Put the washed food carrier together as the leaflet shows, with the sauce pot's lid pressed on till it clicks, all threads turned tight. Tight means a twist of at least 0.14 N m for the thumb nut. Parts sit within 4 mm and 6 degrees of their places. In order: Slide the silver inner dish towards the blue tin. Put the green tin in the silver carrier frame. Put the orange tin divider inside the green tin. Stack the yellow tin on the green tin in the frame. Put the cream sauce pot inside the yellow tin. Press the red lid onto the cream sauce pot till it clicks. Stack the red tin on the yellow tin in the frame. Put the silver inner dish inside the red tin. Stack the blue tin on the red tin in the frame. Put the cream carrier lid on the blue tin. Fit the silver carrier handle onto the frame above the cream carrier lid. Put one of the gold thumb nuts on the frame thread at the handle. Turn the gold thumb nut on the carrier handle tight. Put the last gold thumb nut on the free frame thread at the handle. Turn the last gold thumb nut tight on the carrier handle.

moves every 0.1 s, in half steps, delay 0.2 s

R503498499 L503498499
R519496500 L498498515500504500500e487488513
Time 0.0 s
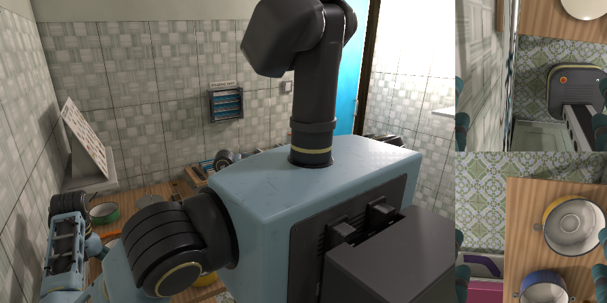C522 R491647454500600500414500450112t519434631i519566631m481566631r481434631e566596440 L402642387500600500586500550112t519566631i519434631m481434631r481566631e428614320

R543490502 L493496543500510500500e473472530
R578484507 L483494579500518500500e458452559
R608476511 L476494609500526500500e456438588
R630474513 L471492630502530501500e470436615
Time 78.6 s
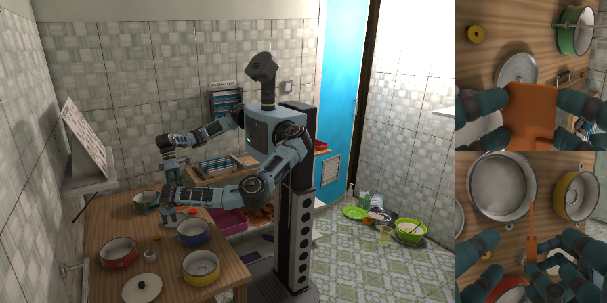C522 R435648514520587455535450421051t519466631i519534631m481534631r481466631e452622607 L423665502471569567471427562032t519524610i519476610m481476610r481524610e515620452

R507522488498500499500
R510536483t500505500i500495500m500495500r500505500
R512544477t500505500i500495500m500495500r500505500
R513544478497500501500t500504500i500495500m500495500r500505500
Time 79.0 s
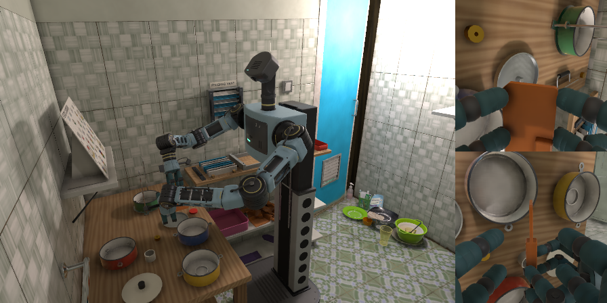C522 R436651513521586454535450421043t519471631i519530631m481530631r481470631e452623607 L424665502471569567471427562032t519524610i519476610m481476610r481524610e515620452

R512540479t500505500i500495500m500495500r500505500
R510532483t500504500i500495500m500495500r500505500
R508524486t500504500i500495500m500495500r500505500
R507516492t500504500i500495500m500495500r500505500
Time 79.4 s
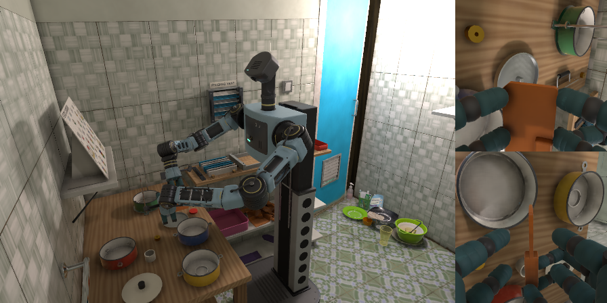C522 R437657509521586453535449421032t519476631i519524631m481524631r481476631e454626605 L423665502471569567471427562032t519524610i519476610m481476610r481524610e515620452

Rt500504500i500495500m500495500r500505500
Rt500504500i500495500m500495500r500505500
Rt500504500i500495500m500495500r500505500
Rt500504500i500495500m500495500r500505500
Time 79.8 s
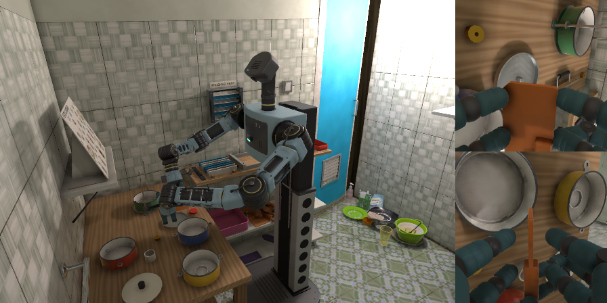C522 R438660508521586453535449421022t519481631i519519631m481519631r481481631e454627604 L424665502471569567471427562032t519524610i519476610m481476610r481524610e515620452

Rt500504500i500495500m500495500r500505500
Rt500504500i500495500m500495500r500505500
Rt500504500i500495500m500495500r500505500
Rt500504501i500495500m500500499r500501500
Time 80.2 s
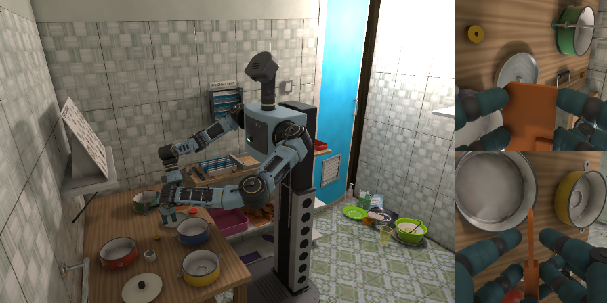C522 R438660508520586453535449421011t519486631i519513631m481514631r481486631e454627604 L424665502471569567471427562032t519524610i519476610m481476610r481524610e515620452

Rt500504500i500495500m500500499r500500499
Rt500505500i500495500r500500499
Rt500506500i500499500
Rt500501499i500498499m500499499r500502499
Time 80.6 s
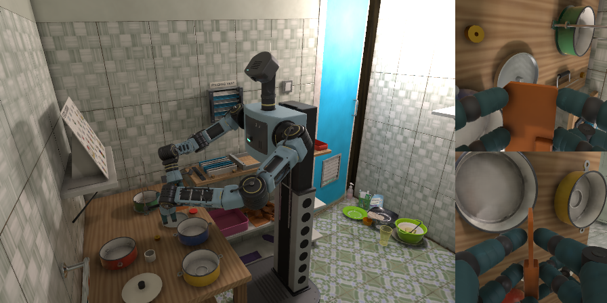C522 R438660508520586453535449421002t519490631i519508632m481514631r481485631e454627604 L423665502471569567471427562032t519524610i519476610m481476610r481524610e515620452

Rt500505497i500489495m500490496r500511496
Rt500510494i500480490m500481492r500519492 Lt500497499i500508495r500493496
Rt500514493i500476487m500477489r500523489
Rm500479490 Lt500498500i500504498m500505498r500496499
Ri500478487 L503498499t500499500i500500501m500500501r500500501
L506492494t500502500i500498500m500499501r500502500
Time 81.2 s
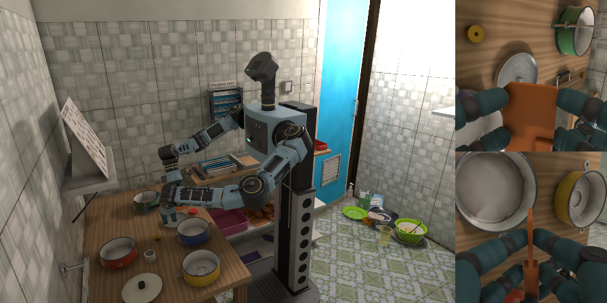C522 R438660508520586453535449421000t519492630i519507631m481512630r481487631e454627604 L423665502471569567471427562032t519524610i519476610m481476610r481524610e515620452

L509482485t500503501i500497501m500498502r500503501
L516470473t500509506i500491506m500488509r500510506
L523458458t500509507m500490508
R496498514502500501500 L529456448496506500500t500506505m500494504r500506505
R486498538505502503500 L533466445490516497500
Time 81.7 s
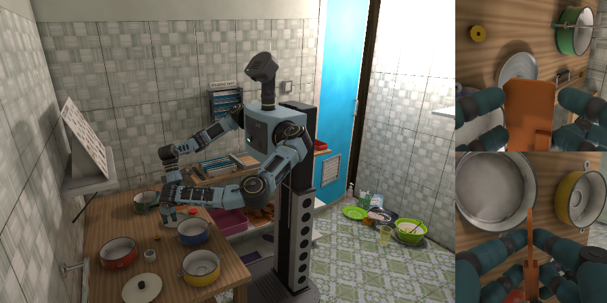C522 R438660508521586453535449421000t519492630i519506631m481512630r481488631e454627604 L424663500471569566471427562039t519528612i519473612m481473613r481528612e516619451

R472498570511506504500 L536480447483528494500
R458498601515508507500 L539492451477536491500m500500499
R448498621519510507500 L541500452475540492500
R444498632521510508500 L542502450472542492500
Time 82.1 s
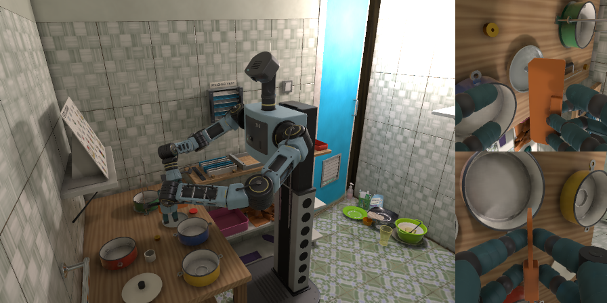C522 R436660512519587455535451420000t519492630i519506631m481512630r481488631e454626607 L429658491475572565475430567051t519534617i519467616m481467618r481534617e519616446

R445498635521510508500 L543504449473542495500
R444498636524510507500 L544506447472542497500e488468497
R445498635524510507500 L544506450472542497500
R442498635524510507500 L543506449471542499500
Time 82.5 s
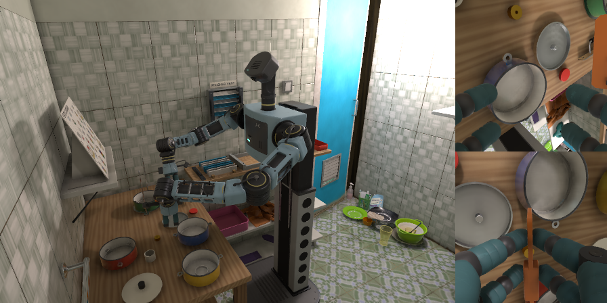C522 R427660532513592463532461414000t519492630i519506631m481512630r481488631e454622620 L435658483492581558489442580051t519534617i519467617m481467617r481534617e517612446

R441506633524510507500 L543506449471542501500
R438516631524512507500 L544506447470542503500
R434532621524512507500 L545506448472542504500
R430550612525512506500 L544506450472542504500
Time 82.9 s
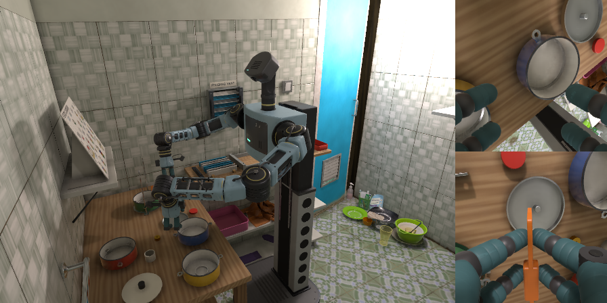C522 R417660557507597476527475407000t519492630i519506631m481512630r481488631e457616634 L443660473505590543511457589051t519534617i519467617m481467617r481534617e518607444

R418558590525512506500 L546506451473542507500
R398556565525512506500 L546506451473542510500
R386550534524510507500 L547508449475542511500
R390548508522510506500 L546508446475542511500
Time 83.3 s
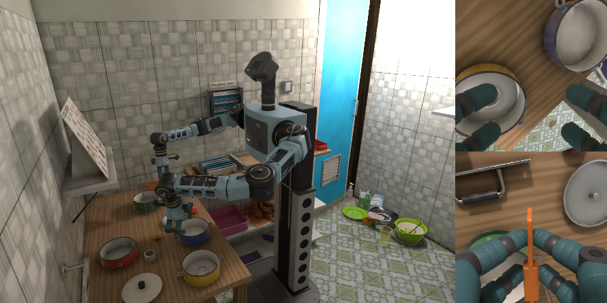C522 R405668574503599488522487403000t519492630i519506631m481512630r481488631e457616634 L450661464510596527533472590051t519534617i519467617m481467617r481534617e522605440

R414548495517506506500 L546508446476540513500
R449548492511504504500 L547506449477540514500
R477538496 L544506454479538515500
L540504461483534513500
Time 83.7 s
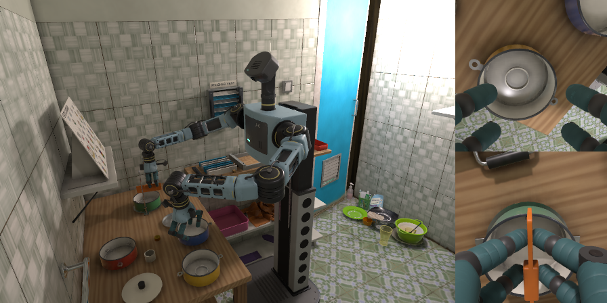C522 R388676577502600498517498401000t519492630i519506631m481512630r481488631e451616619 L456663455507599511555487583051t519534617i519467617m481467617r481534617e530604435

R498510499 L529502471487526511500
L518502483
hold
hold
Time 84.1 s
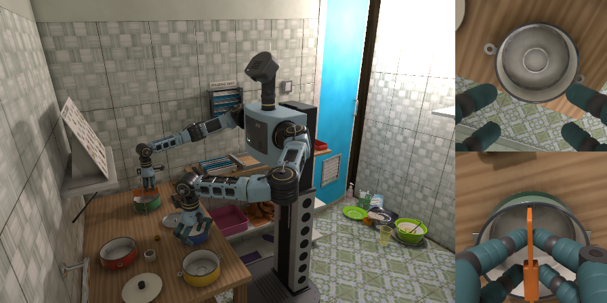C522 R386680577501600500517500401000t519492630i519506631m481512630r481488631e451617617 L462663449501600502568498573051t519534617i519467617m481467617r481534617e536603432

hold
hold
hold
hold
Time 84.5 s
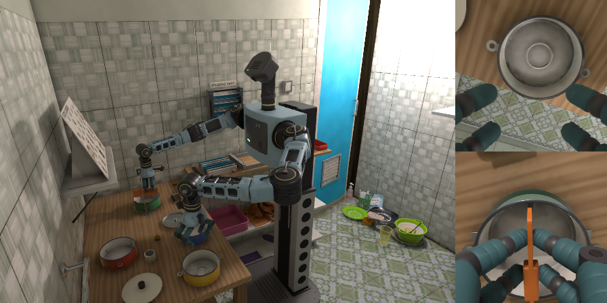C522 R386680577500600500517500401000t519492630i519506631m481512630r481488631e451617617 L463664448500600500570500571051t519534617i519467617m481467617r481534617e538603431

R504500500
R503502499499502502500
R503506499
R503508499499504502500
R503512499499502502500
R503514499
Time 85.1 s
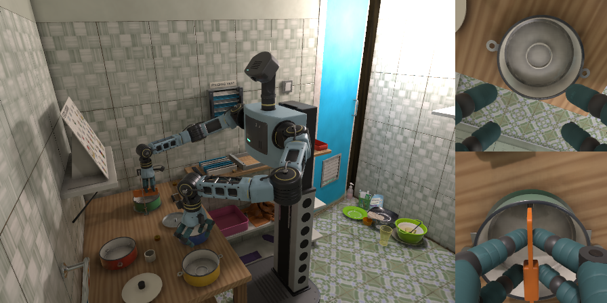C522 R386681577500600500516500401000t519492630i519506631m481512630r481488631e451617617 L462664448500600500570500571051t519534617i519467617m481467617r481534617e538603431

R503514499
R504514500
R504514500
R504514500
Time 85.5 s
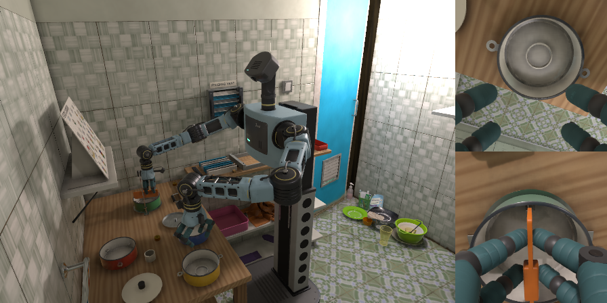C522 R386684576499600499515500401000t519492630i519506631m481512630r481488631e451618617 L462664448500600500570500571051t519534617i519467617m481467617r481534617e538603431

R503514499
R503514499
R502514501
R502514501
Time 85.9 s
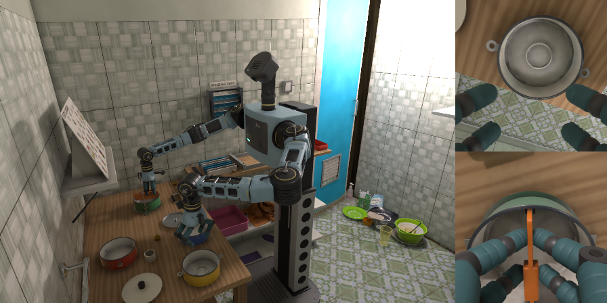C522 R386686576499600499515500401000t519492630i519506631m481512630r481488631e451619616 L462664448500600500570500571051t519534617i519467617m481467617r481534617e538603431

R502514501
R502512501
R503512502
R503514502
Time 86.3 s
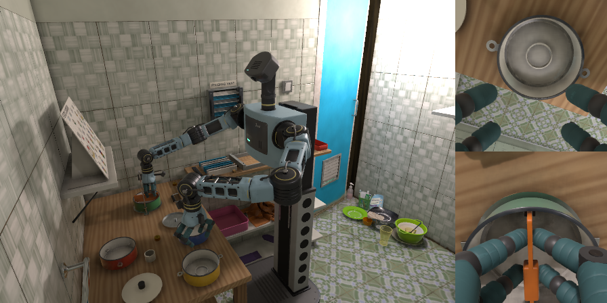C522 R386689576499600499515500401000t519492630i519506631m481512630r481488631e452620615 L462664448500600500570500571051t519534617i519467617m481467617r481534617e538603431

R504514500
R503514499
R503514499
R502514501
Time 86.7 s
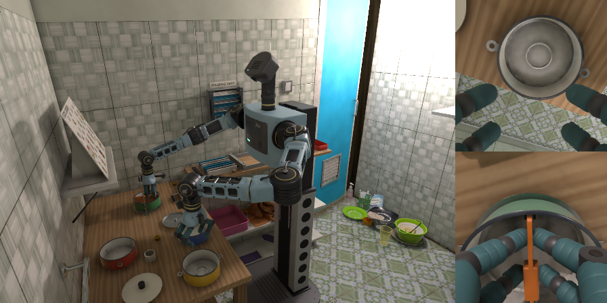C522 R386691576499600499515500401000t519492630i519506631m481512630r481488631e452621614 L462664448500600500570500571051t519534617i519467617m481467617r481534617e538603431

R503512502
R503510502
R503508502
R502504501
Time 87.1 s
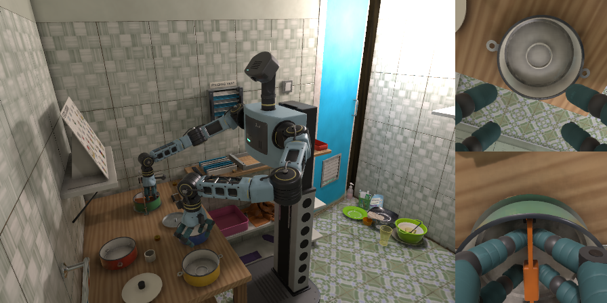C522 R386694576499600499515499401000t519492630i519506631m481512630r481488631e452621613 L462664448500600500570500571051t519534617i519467617m481467617r481534617e538603431

hold
hold
hold
hold
Lt500504504i500495505m500495504r500504504
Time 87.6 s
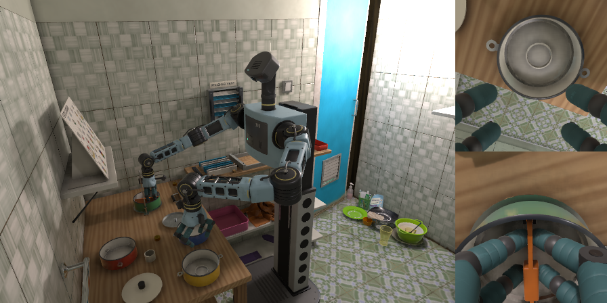C522 R386694576499600499515500401000t518492630i519506631m481512630r481488631e452621613 L463664448500600500570500571051t519534617i519467617m481467617r481534617e538603431

Lt500515511i500485512m500485511r500515511
Lt500525514i500475514m500474514r500525514
Lt500525509i500473510m500473510r500527510
Lt500515504
Rt500513494r500523488 Lt500508500i500490501m500490501r500510501
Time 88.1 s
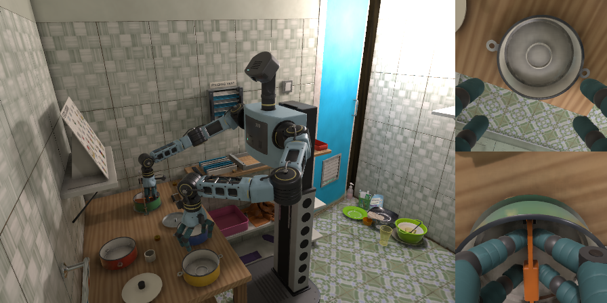C522 R386694576499600499515500401000t518492630i519506631m481512630r481488631e452621613 L462664448500600500570500571098t519558631i519444630m481444630r481556630e538603432

Lr500504500
hold
Rt500510496i500483492m500485494r500517492 L503502502500502500500t500495500i500506500m500506500r500494500
Rt500503499i500494498m500495498r500506498 L504524509500516500500t500488500i500512500m500512500r500488500
R503496502t500499500i500501500m500501500r500499500 L506548517498532499500t500488500r500488500e492510505
